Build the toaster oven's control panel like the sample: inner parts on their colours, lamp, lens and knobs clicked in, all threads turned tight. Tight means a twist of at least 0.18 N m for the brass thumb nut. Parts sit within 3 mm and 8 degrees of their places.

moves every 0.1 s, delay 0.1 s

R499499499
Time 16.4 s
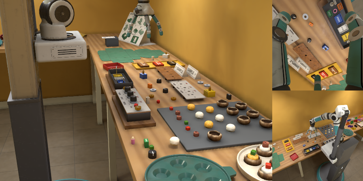C519 R513559650500600500473500596158t500410647i585472647m553573647r447573647l415472647e443443598

Ri502499499l498499499
Ri510497495l490497495
Ri519494489l481494489
Ri518494489l482494489
Ri516495489l484495489
Ri512496491l488496491
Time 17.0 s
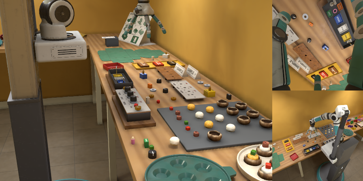C519 R513559651500600500473500596158t500410647i603466637m553573647r447573647l397466637e443443598

hold
hold
hold
R500500498500501500500t500504500m498497500r502497500
R500501498500502500500t500507500m496494500r504494500
R500502498500504500500t500510500m494492500r506492500
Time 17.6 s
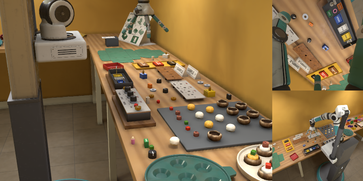C519 R513559650500600500474500596158t500411647i613463629m552572647r448572647l387463629e444443598

R501504498500507500500t500510500m494492500r506492500
R501506497500510500500t500509500m494492500r506492500
R502507497501512499500t500507500m494492500r506492500
R502509496501514499500t500505500m494491500r506491500
R503511496500516500500t500505500m494491500r506491500
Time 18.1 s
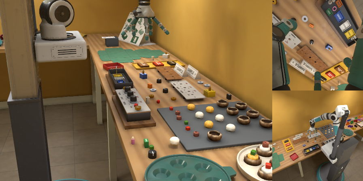C519 R514562650500600500488500599131t500426647i613463629m543559647r457559647l387463629e445443599

R504512496500518500500t500506500m494491500r506491500
R504513496500519500500t500507500m493491500r507491500
R503513496500519500500t500508500m493491500r507491500
R504513496500520500500t500508500m493491500r507491500
R504513495500520500500t500508500m493491500r507491500
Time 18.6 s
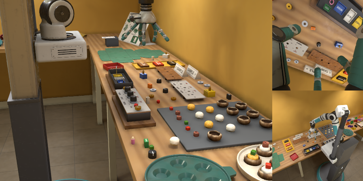C519 R516569648500600500521500598102t500436647i613463629m533546647r467546647l387463629e449445601

R504514495500519500500t500508500m493491500r507491500
R504513495500519500500t500509500m493490500r507490500
R505513496500520499500t500510500m493490500r507490500
R504513496501519499500t500510500m493490500r507490500
R503513496501518500500t500511500m493491500r507491500
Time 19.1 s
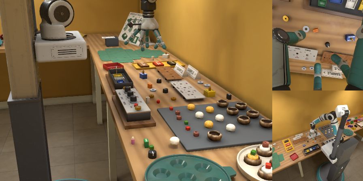C519 R519577647500600499556500583070t500450647i613463629m523532647r477532647l387463629e454448604

R503513496500516500500t500511499m496495499r504495499
R503513497500513500500t500511499m497496499r503496499
R501513498500511500500t500511500
R501513498500509500500t500505500m500499500r500499500
R501513498500506499500t500502499i499500501m497496499r503496499l501500501
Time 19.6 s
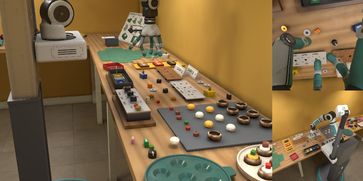C519 R521584646500600500577500564044t500467646i613463629m516523646r484523646l387463629e459451606

R500513498500504499500t500501500i500500499m500499500r500499500l500500499
R499513498t500502500
R499513498t500505499i499500501m498498499r502498499l501500501
R500513498t500500501i502500498m500501500r500501500l498500498
R499514499t500500501i503499497l497499497
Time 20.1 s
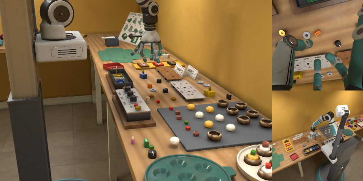C519 R521592645500600499581500559038t500471646i610464632m515521646r484521646l390464632e463454609

R499513499t500504499i502500498m498497499r502497499l498500498
R499513499t500502500i503499497m501501501r499501501l497499497
R500513499i504499496l496499496
R500513499i504499496l496499496
R499513499
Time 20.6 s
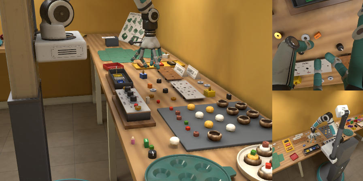C519 R521600645500600499581500559036t500473646i610464632m515521646r485521646l390464632e468457611

R499513499
R499513499
R500513499
R499513498
R499513498
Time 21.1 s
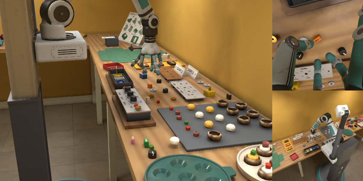C519 R521608645500600499581500559038t500473647i610464631m516522647r484522647l390464631e472461614

R499512499
R500511499
R500510499
R499509499
R499506499
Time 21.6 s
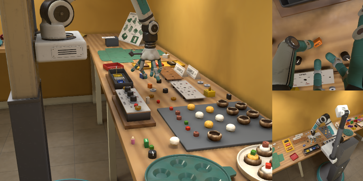C519 R521615645500600499581500559038t500473647i610464631m516522647r484522647l390464631e475466616

R499504499
R500502499
R500501499
hold
hold
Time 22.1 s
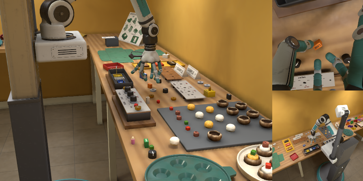C519 R521617645500600499581500559038t500473647i610464631m516522647r484522647l390464631e476467617

R499499499
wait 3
R499499498
R499498498
R499498498
hold
hold
R500503499t500502500i502499498m499498500r501498500l498499498
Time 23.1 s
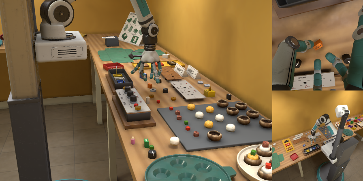C519 R521617645500600500581500559038t500473647i610464631m516522647r484522647l390464631e476467617

R501507499501500500500t500505500m497496500r503496500
R501513499t500501500m499499500r501499500
R501516499t500504498i501499499m497496498r503496498l499499499
R500514500500499500500t500502500i502499498m499498500r501498500l498499498
R499510499t500505500m497496500r503496500
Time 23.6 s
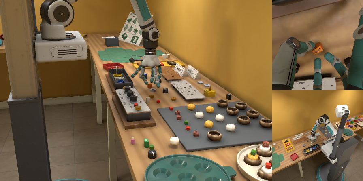C519 R522623645500600500581500559030t500477646i611464631m513519646r487519646l389464631e479471618

R499505499t500505501
Rm497496500r503496500
Rt500505500m497496500r503496500
Rt500502500m498498500r502498500
Rt500504498m498497498r502497498
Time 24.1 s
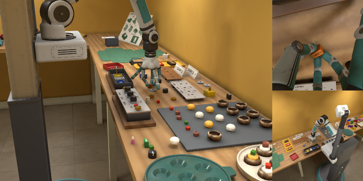C519 R522625645500600500580500560017t500484647i612463630m510514647r490514647l388463630e481473619

Rt500507496i497501502m496495497r504495497l503501502
Rt500509495i494502505m496494496r504494496l506502505
Rt500508496i492503507l508503507
R499496499i495502504l505502504
R499492499500501500500i497501502l503501502
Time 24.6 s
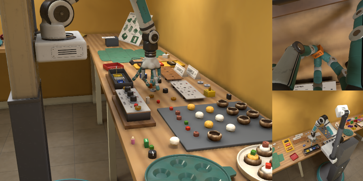C519 R522625645500600500580500560013t500486645i603466638m508512645r492512645l397466638e481473619

R499492499500504500500i498501502l502501502
R499494500500509500500i497501502l503501502
R499496501500520500500
R499498502500531500500
R498499503501538500500
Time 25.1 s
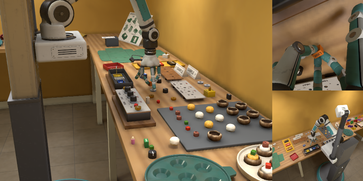C519 R522623646500600500592500540013t500486646i597469642m508512645r492512645l403469642e479471619

R498499503501541500500
R498499503500536500500
R499500502500527500500
R499502501500516500500
R499503499500507500500
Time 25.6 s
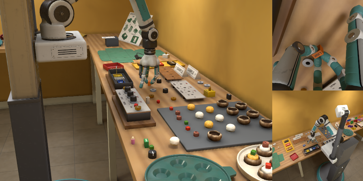C519 R521623648500600500598500480013t500486646i595469643m508512645r492512645l405469643e479471620

R499502499
hold
hold
hold
R500501499
R500503499
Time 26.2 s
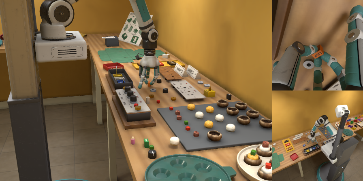C519 R521624648500600500597500477013t500486646i595469643m508512645r492512645l405469643e479472620

R499503499
R499502499501500500500
R499501499
hold
hold
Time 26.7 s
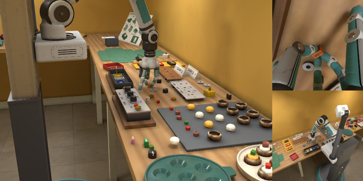C519 R521626648500600501597500477013t500486646i595469643m508512645r492512645l405469643e480473620

hold
Rt500504499i502499499m499497499r501497499l498499499
R500498499t500499500i501500500m500499500r500499500l499500500
Rm500501500r500501500
Ri499500500m500501499r500501499l501500500
Rt500500499m501501499r499501499
